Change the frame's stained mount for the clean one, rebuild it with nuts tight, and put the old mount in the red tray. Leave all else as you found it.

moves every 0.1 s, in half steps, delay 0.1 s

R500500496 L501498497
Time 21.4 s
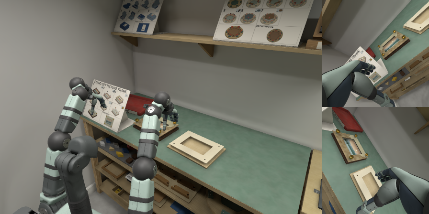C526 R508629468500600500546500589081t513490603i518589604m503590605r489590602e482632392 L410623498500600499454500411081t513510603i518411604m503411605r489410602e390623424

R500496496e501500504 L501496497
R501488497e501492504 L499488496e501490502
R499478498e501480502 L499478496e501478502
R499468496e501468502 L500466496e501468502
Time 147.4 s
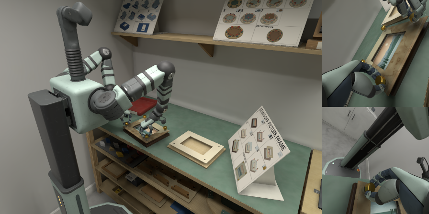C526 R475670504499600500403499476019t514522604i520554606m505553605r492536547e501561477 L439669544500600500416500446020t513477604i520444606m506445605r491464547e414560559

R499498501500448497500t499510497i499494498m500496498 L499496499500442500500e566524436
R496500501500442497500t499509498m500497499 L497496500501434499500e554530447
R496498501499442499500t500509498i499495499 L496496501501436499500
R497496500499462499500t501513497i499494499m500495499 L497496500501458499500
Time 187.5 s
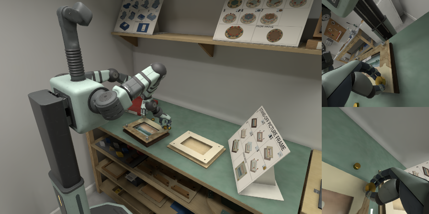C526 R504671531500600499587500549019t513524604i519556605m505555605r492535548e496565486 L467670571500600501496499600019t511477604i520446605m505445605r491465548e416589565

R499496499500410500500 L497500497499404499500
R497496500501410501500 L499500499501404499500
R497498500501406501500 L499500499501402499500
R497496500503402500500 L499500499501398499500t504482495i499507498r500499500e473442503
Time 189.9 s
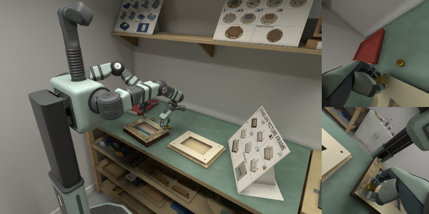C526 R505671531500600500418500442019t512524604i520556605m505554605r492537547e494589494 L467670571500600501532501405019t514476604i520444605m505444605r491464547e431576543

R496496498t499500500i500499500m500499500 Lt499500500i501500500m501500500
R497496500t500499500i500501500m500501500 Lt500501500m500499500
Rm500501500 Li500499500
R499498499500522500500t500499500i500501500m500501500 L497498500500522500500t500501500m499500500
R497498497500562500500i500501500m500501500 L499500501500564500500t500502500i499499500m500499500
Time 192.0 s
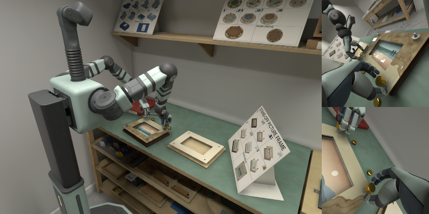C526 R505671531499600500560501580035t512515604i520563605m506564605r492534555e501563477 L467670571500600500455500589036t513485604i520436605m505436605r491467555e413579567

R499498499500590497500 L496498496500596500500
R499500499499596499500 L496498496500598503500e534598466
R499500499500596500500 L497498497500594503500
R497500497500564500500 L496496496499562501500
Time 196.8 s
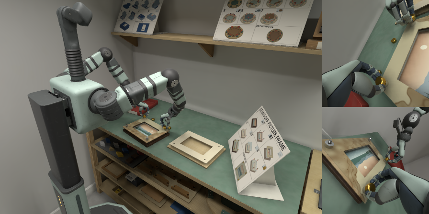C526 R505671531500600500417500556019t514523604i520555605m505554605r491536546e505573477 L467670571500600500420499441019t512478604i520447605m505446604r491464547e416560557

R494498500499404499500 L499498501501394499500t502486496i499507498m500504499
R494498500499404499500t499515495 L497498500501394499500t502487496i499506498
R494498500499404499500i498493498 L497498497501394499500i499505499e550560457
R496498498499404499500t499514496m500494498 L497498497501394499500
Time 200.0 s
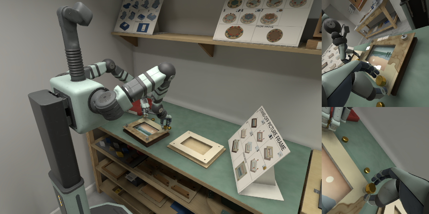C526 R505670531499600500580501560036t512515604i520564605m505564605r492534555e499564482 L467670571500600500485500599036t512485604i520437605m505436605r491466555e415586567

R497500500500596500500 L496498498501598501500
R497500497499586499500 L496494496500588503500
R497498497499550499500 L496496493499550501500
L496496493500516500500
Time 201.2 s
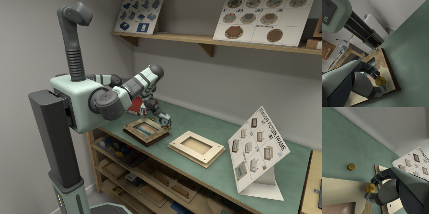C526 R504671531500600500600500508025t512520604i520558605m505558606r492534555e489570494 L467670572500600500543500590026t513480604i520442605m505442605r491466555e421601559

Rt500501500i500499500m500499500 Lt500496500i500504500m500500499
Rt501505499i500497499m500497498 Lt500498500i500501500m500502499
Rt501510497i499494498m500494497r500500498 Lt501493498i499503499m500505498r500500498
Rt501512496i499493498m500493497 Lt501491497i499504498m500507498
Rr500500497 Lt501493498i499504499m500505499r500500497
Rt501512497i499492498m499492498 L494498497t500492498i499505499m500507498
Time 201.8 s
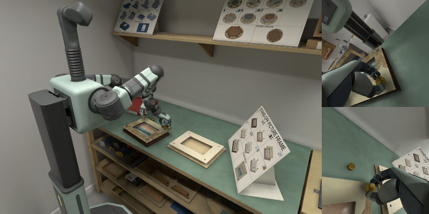C526 R504671531500600500600500508019t513524604i520556605m506556605r492534552e489570494 L467670572500600500543500590020t513477604i520444605m505444605r491466553e421601559

Rr500500498 Lr500500498
R497498497r500500498 Lr500500498
Lt501490498i500506499r500500498
R497498497500502500500r500500498 Lt501489497m499508497r500500498
R497498497500490500500 L496498496500486500500t501488497i499507499r500499498
R497500497500450500500r500501498 L494500497501448501500i499507498r500499498
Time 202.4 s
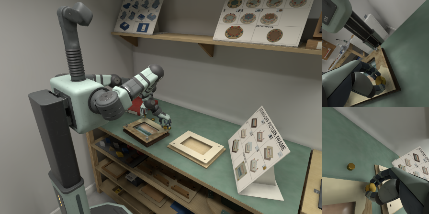C526 R504671531500600500599500510019t513524604i520555605m505555605r492534549e490569494 L467670572500600500540500592020t512476604i520444605m505445605r491466549e420601560

R499498499500416500500 L497500497501416499500r500499498
R499498499500406500500 L497498497501404499500
R499498499501408499500t499512496m501493497r499501499 L497500497500404500500
R499498499503410500500e557494417 L499500499500406500500
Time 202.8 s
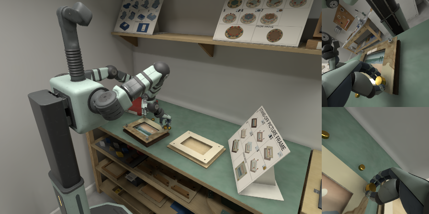C526 R504671531500600499573501568019t514524604i520555605m505555605r492535548e499563481 L467670571499600500475499597019t512477604i520445605m505445605r491465547e414584567

R497496500501412501500 L499498499501408499500
R497496500501408501500 L499500499501404499500e471434507
R497496500503402500500 L499500499500400497500t503487496m500506498r500499499
R497496500501398499500 L497500500500398497500
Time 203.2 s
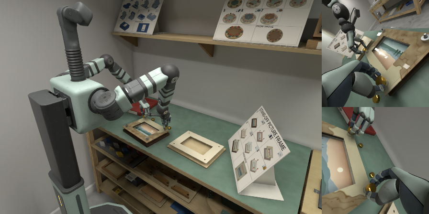C526 R504671531500600499514501599019t512523604i520554605m506555605r491536547e508564467 L467669571499600500417500556019t512477604i520445605m505446605r491465547e409568568

R499496501501398499500 L499500501501396499500
R499496501501400501500 L499500501501396499500
R497496500500400500500 L500500500501398499500
R496496501500400500500 L500498500501398499500
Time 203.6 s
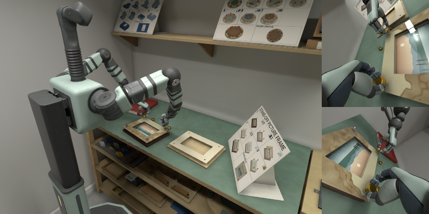C526 R504671531500600500442500582019t512523604i520554605m506555605r491536547e508567470 L467670571499600500402499482019t513477604i520445605m505446605r491464546e409560564

R496496501500400500500 L500498500501396499500
R496496498500398500500 L500498500501396499500
R496496498500400500500 L501496499501396499500
R496496498500400500500 L501496499501394499500
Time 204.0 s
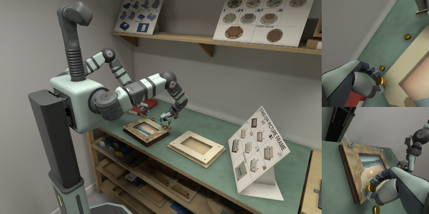C526 R505671531500600500402500520019t512523604i520554605m506555605r491536547e503576482 L467669571500600500442499419019t513477604i520446605m505445605r491464546e420561553

R496496498499400499500 L500496497501394499500
R496496498499402499500 L500496497501394499500e544566468
R496498498499402499500e457544551 L499498496501394499500
R496496498499430499500 L496496496500424500500
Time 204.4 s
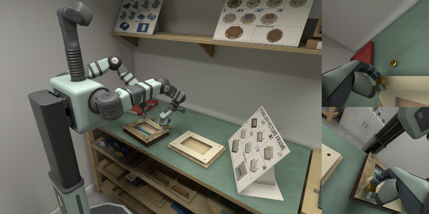C526 R505670531500600501415500447019t512523604i520554605m506555605r491536547e494586493 L467669571500600501516501401019t513477604i520445605m505445605r491464546e429573545

R494490497 L497492494500468500500t500487497m500505499
R495488494500496500500 L497490497
R496484496500500500500 L497486497
R496488498 L499488499
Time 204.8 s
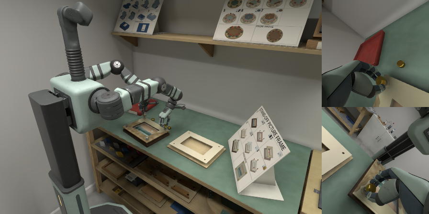C526 R504668531500600500422500437019t512523604i520554605m506555605r491536547e492585495 L467666570500600501530501405019t512477604i520445605m505445606r491464546e431574543

hold
hold
hold
R497496497
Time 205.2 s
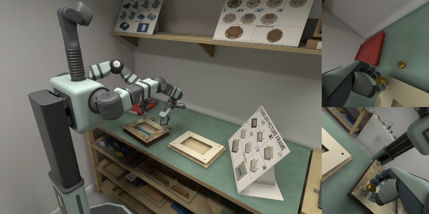C526 R504668531500600500422500437019t512523604i520554605m506555605r491536547e492585495 L468666571500600501530501405019t512477604i520445605m505445606r491464546e431573543

Rt502514497i499495499m499494498 L496498498
hold
hold
hold
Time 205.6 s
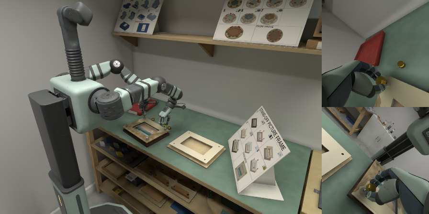C526 R504667531500600500422500437019t513523604i520555605m505555605r491536547e492585495 L467666571500600501530501404019t512477604i520445605m505445606r491464546e431573543

hold
hold
R494498497t500512496i499494498
hold
R494496497
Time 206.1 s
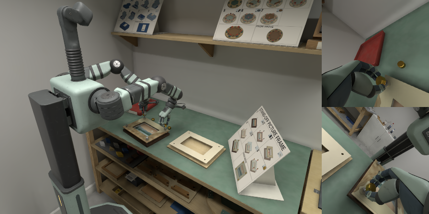C526 R504667531500600500422500437019t513523604i520554605m505555605r491536547e492584495 L467666571500600501530501405019t512477604i520445605m505445606r491464546e431573543

hold
hold
R503486506500516500500 L503486503500504500500
R509476516500536500500 L508476509500510500500
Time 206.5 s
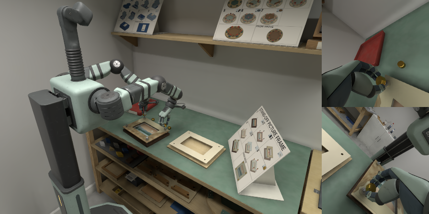C526 R504666531500600500419500441019t513523604i520554605m505555605r491536547e493584494 L468665571500600501528501404019t512477604i520445605m505445606r491464546e431573543

R516480526500556500500 L516482518500522500500
R521492535500572500500 L523492525500534500500
R525498542500580500500 L535496535500542500500
R528498545500580500500t499513497 L544498544500544500500
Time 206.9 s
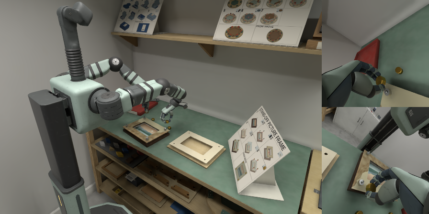C526 R510664540500600499400500494019t513523604i520554605m505555605r491536547e499588489 L475663578500600501502501400019t512477604i520445605m505445606r491464546e429570545

R528496545501578499500 L546498547500546500500t502487496i498507498m501506498
R526496546501578499500 L546498547500548500500
R526496546501576499500 L546498547499546499500
R528498548500576500500 L546496547499546499500
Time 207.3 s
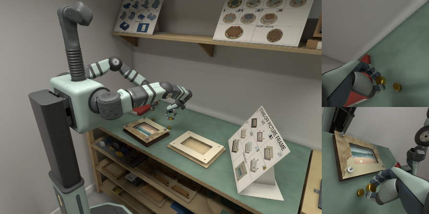C526 R517664549500600499410500544019t512523604i520554605m505555605r491536547e502589485 L485663587499600500472500404019t513477604i520445605m506445606r491464546e427571549

R528496548501576501500 L545496546500548500500
R528496545501578499500 L542500543500548500500
R525496542501578499500 L535510535499548499500
R521498540501578499500 L527522527500546497500
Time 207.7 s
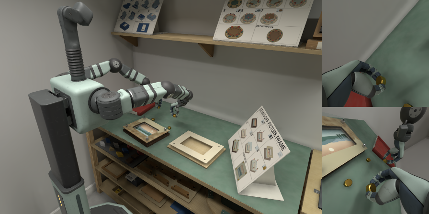C526 R523664560500600500449500586019t511523604i520554605m505555605r491536547e503587483 L494664596499600500440500420019t513477604i520445605m506445606r491464546e425576553

R518508535501578499500 L513538518501542499500
R514518527501576499500 L503548506500538500500
R508536517500576500500e497520508 L499548501499538499500
R502552509500578500500 L499544499499536499500
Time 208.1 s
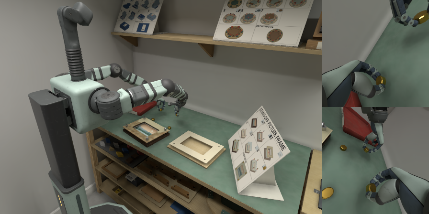C526 R527669566499600500505500600019t511523604i520554605m505555605r491536547e503586483 L497674599500600501419500442019t513477604i520445605m506445606r491464546e423585557

R500554500500580500500 L497540497500524500500
R496546498501574499500 L496532498
R496542498500546497500 L496526496
R497540497499518499500 L496522496499500499500
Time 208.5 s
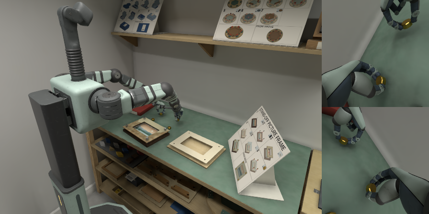C526 R527680567500600500552500585019t511523604i520554605m505555605r491536547e500592487 L497682599499600501413500451019t513477604i520445605m506445606r491464546e423593558

R497534497t502513496 L497516497
R497524497 L496510498
R497510497
hold
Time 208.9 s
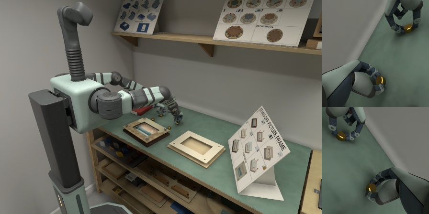C526 R527686566500600500554500584019t512523604i520554605m505555605r491536547e498597489 L497684599500600500413500451019t513477604i520445605m506445605r491464546e423596558

R499498499
hold
hold
hold
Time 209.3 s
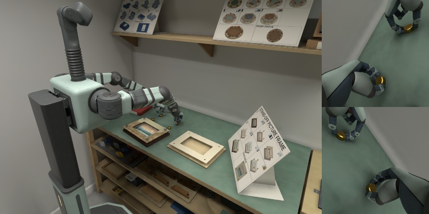C526 R527686566500600500554500584019t513523604i520554605m505555605r491536547e498597489 L497684599500600500413500451019t513477604i520445605m506445605r491464546e423597558

Rt500507498i500497499m500497499 L496498498t500493498i500503499m500503499
R497496497t500499500i500499500m500499500 L496496498t500501500i500501500m500501500
Ri500501500m500501500 Li500499500m500499500
R497492497 L497492497
R497472497t500500499i500501500m500501500 L497472497t500500499i500499500m500499500
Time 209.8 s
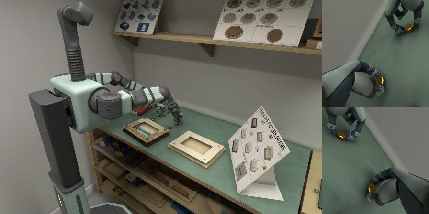C526 R527685566500600500553500584022t512521604i520556605m505556605r491536547e498596489 L497684599500600500413500451023t513479604i520443605m506444606r491464546e423596558

R496448496t500499500i500501500m500501500 L494448497t500501500i500499500m500499500
R489432480501502501500t500495500i500506500m500506500 L479432489500496500500t500505500i500495500m500494500
R483432464501510504500t500494501i500506500m500507500r500499504 L464432479496490501500i500495500m500493500r500501504
R483452461499528514500t500496500i500505500m500505500 L464452479484472501500r500502506
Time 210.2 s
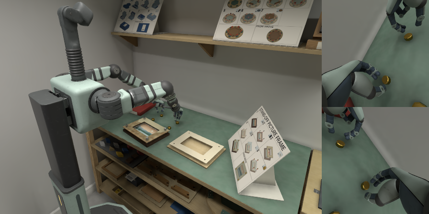C526 R526673563499600500556500583031t512517604i520560605m505561606r491535548e503585483 L493672597500600499415499448031t513482604i520439605m506439606r491464547e421579560

R486478467499546525500m500501500r500499505 L468478483475454499500m500498499r500502506
R485490460500554530500r501499504 L462490483470444500500r500501505
R478488447502556531500r501499504e523498466 L450490478469442502500
R474484437502558531500m501500500 L442484469469442502500r500500502
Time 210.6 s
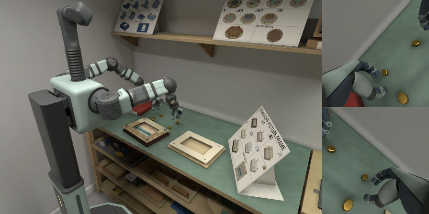C526 R522669554479598505581514556034t512516604i520562605m505563606r492534554e507582478 L485668592504598478440485421034t513484604i520438605m506437605r491466554e417572562

R473484432500558533500 L439482466470444500500
R472484434500556533500 L440484468470444500500
R471486437500556530500 L442486469469444502500
R473486438500556530500 L442488469469444502500
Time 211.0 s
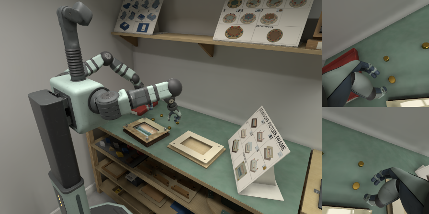C526 R515666540462591519592534518034t512516604i520562605m506563606r492534555e512580468 L473664584517591461477465409034t513484604i520438605m506437605r491466555e408565567

R471486437500556533500 L440488471469444502500
R471486434500556533500 L440486468470444500500
R470486435500556530500 L442484467470444500500
R471488439500556530500e513510447 L446488468469444502500
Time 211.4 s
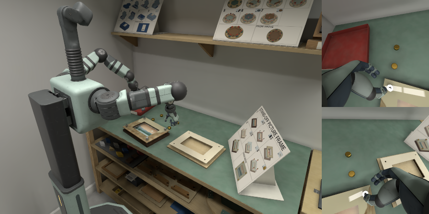C526 R509662527455581538581555481034t512516604i520562605m506563606r492534555e516580456 L462661577536580453515445418034t513484604i520438605m506437605r491466555e397562572

R474490445500556533500e510514449 L450492473469444502500
R475496449499550528500e509514451 L453496473474450502500
R472504455501540521500e507516455 L456504470479462501500
R465520456501524513500 L457520466487478501500
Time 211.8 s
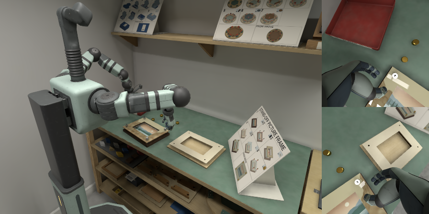C526 R504662517457571555557569455034t512516604i520562605m506563606r492534555e518584444 L452661571553571454542431441034t513484604i520438605m506437605r491466555e387563577

R462534462 L462534462
R466538472 L469538466
R473534479 L478534474
R479526486 L485526481
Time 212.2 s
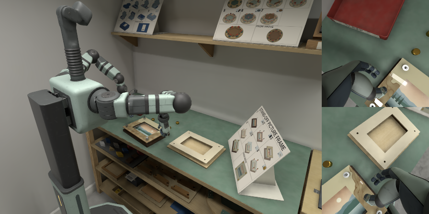C526 R497669510457570557554570454034t512516604i520562605m506563606r492534555e518588441 L446668564554571454544430444034t513484604i520438605m506437605r491466555e386567579

R485518489 L488520487
R490508495
R496502498
hold
